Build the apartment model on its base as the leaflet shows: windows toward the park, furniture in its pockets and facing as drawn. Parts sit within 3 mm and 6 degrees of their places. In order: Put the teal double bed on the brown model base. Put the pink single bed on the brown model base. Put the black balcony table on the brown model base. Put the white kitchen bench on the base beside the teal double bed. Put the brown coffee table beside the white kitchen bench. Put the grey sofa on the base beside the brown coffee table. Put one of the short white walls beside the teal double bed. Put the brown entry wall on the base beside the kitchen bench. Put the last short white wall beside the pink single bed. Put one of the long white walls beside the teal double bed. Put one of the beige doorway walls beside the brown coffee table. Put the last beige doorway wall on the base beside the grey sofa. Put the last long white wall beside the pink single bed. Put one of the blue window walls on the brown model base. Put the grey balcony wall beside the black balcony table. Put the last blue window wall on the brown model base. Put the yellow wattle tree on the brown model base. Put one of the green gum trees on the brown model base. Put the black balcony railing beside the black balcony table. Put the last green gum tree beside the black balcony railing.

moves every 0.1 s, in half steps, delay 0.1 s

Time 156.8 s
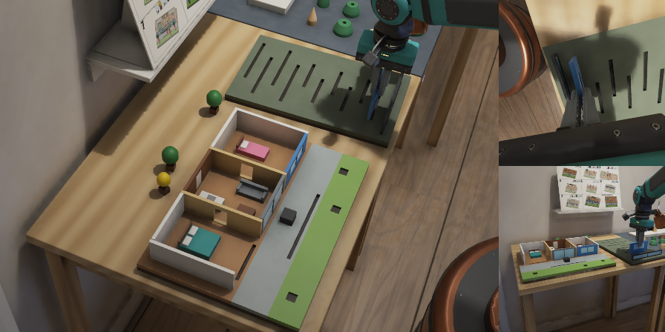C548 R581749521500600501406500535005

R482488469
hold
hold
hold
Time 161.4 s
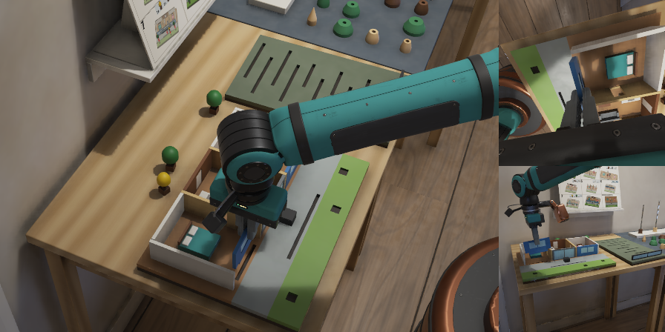C548 R516742424503599509408499539005

R500508494497500500500
R501514498496500502500
R503520503490500505500
R503528505486500507500
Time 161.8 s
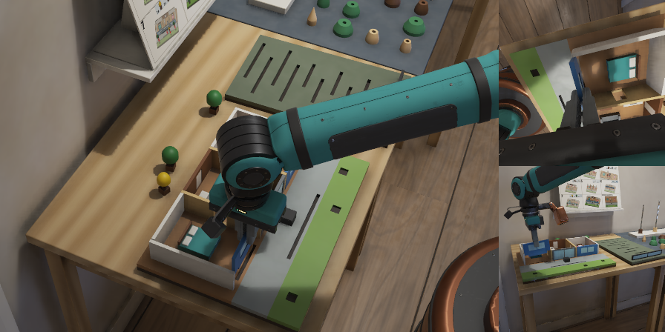C548 R516744423503600508408500539005

R503534505488500505500
R503536505492500503500
R503530503
R503526503
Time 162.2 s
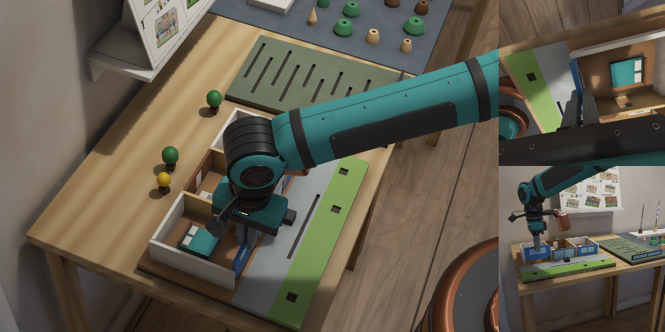C548 R516750424500600502408500539005

R502522501
R502522501
hold
R502508501
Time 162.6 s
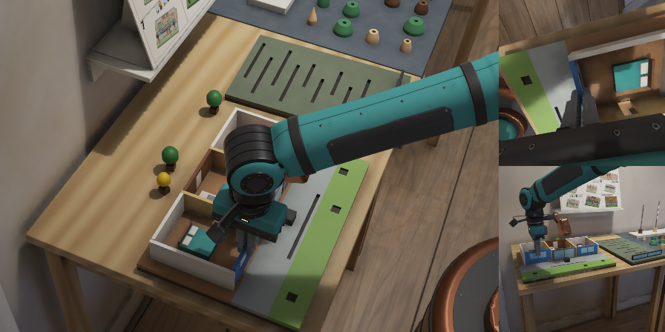C548 R516755424500600501408500539005

hold
hold
R502500501500500500514
R502500501500500500513
hold
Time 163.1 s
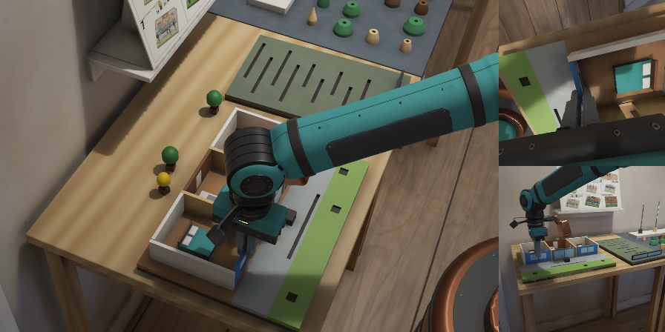C548 R516755424500600501408500539019

hold
R503486500
R503466500
R498444506
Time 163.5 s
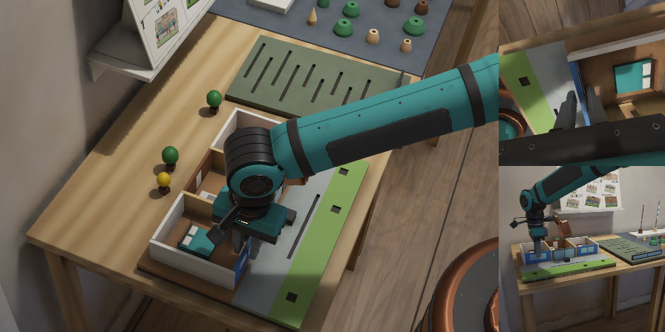C548 R516754424500600501408500539018

R490424515503502500500
R469430537507506498526
R445454564510512495500
R424484585514516493500
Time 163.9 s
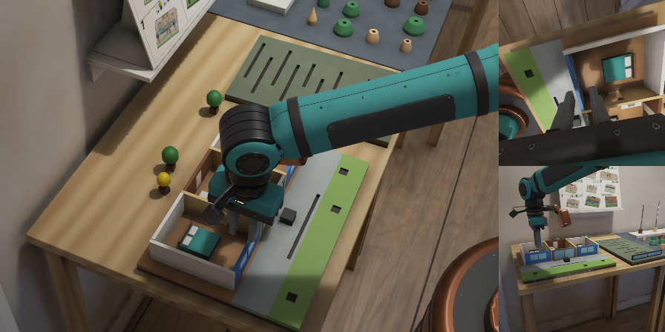C548 R512743429501600504409499541044

R413502599515518492500
R412506601516518490500
R412508603516518490500
R413508602516518490500
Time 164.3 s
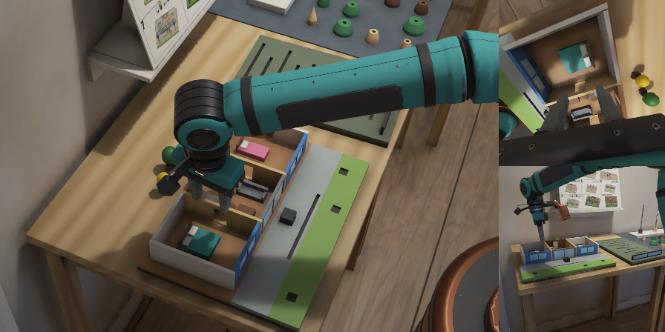C548 R496744446507599512414500550044

R413508602516516490500
R415512596516516490500
R423518587515516492500
R443528567511512493500
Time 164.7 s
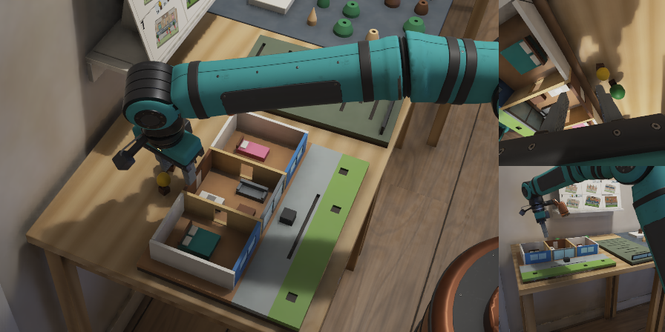C548 R480746463516597520420501560044

R468534541
R489530517
hold
R501506498502500501500
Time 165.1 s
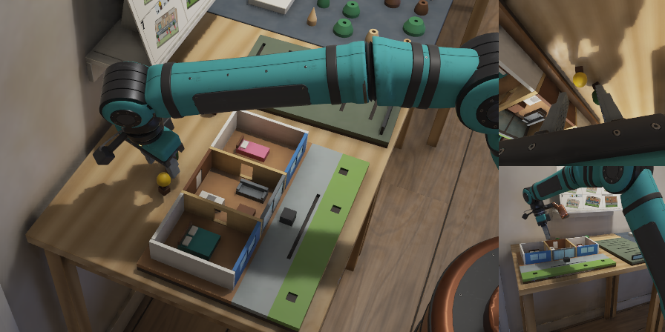C548 R477751467517596522421501561044

hold
hold
hold
R502512501
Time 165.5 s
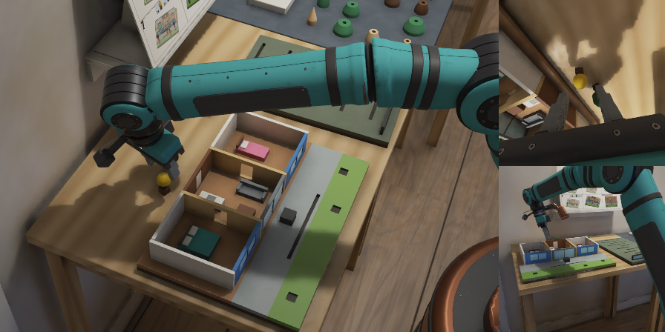C548 R477751467517596522421500561044

R502526501
R502540501
R503542500
R503538500
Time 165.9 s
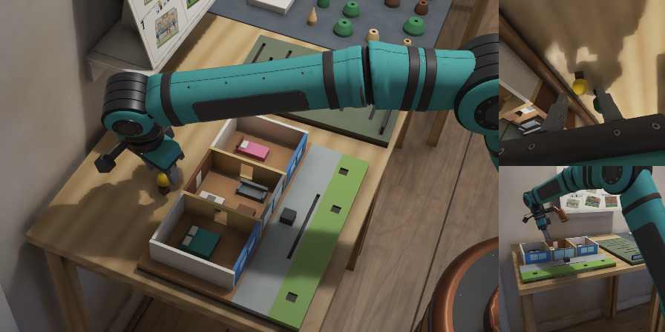C548 R477758467517596522421500561044

R503528500
R501516498
hold
hold
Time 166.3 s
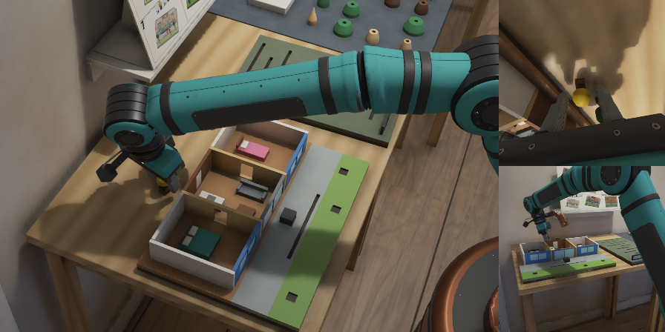C548 R477761467517596522421500561044

R503498500500500500460
R503496500500500500460
R502496501500500500460
hold
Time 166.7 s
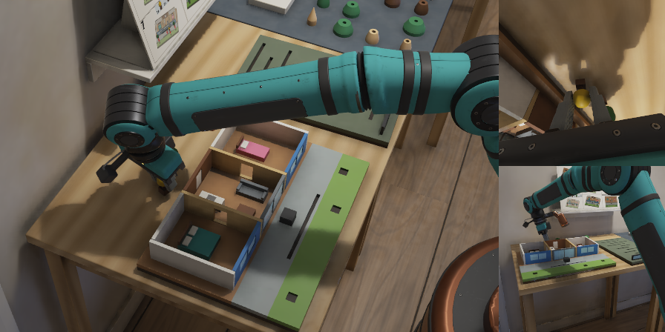C548 R477761467517596522421500561025

R502496501
R503486500
R505472497
R512456495
R516450493
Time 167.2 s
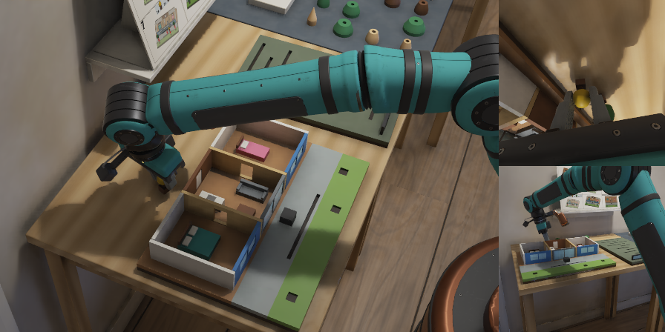C548 R478759467517596522421500561025

R519454493
R516462493
R511476496
hold
